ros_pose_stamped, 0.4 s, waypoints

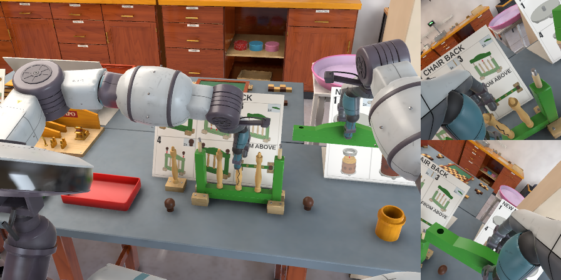R 794 -447 1106, 0 0 -100, 99 15 0, 18, tips 22 39 152, 33 78 154, 9 78 154. L 778 -166 969, -1 0 -100, -99 -15 1, 39, tips 22 -28 153, 34 -88 154, 9 -88 154. Camera -158 -426 1634, 80 29 -53, 33 -94 -2
right_pose: {position: {x: 0.7941, y: -0.4465, z: 1.1060}, orientation: {x: 0.651, y: 0.759, z: 0.002, w: 0.000}}
right_gripper: {position: 0.0184}
right_thumb: {thumb_x: 0.0219, thumb_y: 0.0389, thumb_z: 0.1522}
right_index: {index_x: 0.0333, index_y: 0.0779, index_z: 0.1538}
right_middle: {middle_x: 0.0091, middle_y: 0.0777, middle_z: 0.1540}
left_pose: {position: {x: 0.7783, y: -0.1661, z: 0.9691}, orientation: {x: 0.758, y: -0.652, z: -0.002, w: 0.002}}
left_gripper: {position: 0.0395}
left_thumb: {thumb_x: 0.0215, thumb_y: -0.0280, thumb_z: 0.1529}
left_index: {index_x: 0.0339, index_y: -0.0879, index_z: 0.1545}
left_middle: {middle_x: 0.0086, middle_y: -0.0880, middle_z: 0.1539}

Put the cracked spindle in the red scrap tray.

right_pose: {position: {x: 0.7944, y: -0.4465, z: 1.1061}, orientation: {x: 0.651, y: 0.759, z: 0.002, w: 0.000}}
right_gripper: {position: 0.0038}
right_thumb: {thumb_x: 0.0236, thumb_y: 0.0589, thumb_z: 0.1460}
right_index: {index_x: 0.0320, index_y: 0.0681, index_z: 0.1508}
right_middle: {middle_x: 0.0084, middle_y: 0.0670, middle_z: 0.1499}
left_pose: {position: {x: 0.7775, y: -0.1657, z: 0.9233}, orientation: {x: 0.758, y: -0.652, z: -0.002, w: 0.002}}
left_gripper: {position: 0.0105}
left_thumb: {thumb_x: 0.0216, thumb_y: -0.0431, thumb_z: 0.1530}
left_index: {index_x: 0.0340, index_y: -0.0738, index_z: 0.1545}
left_middle: {middle_x: 0.0086, middle_y: -0.0716, middle_z: 0.1540}
